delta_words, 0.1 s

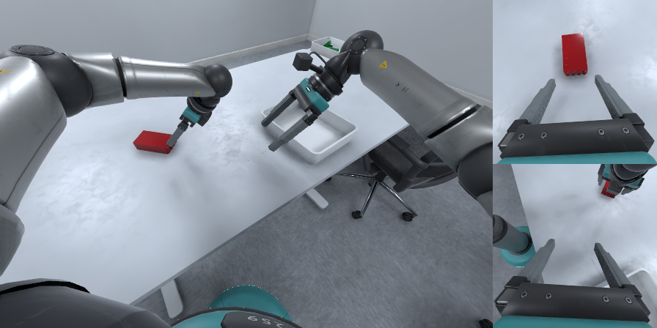R 59 303 350, -65 75 -9, -14 0 99, 80. L -210 375 436, -63 76 13, 21 1 98, 80. Camera 453, 0 77 64, 100 0 0

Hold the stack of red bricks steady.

R right 0 L left 16 down 21 away 5 tipaway 0
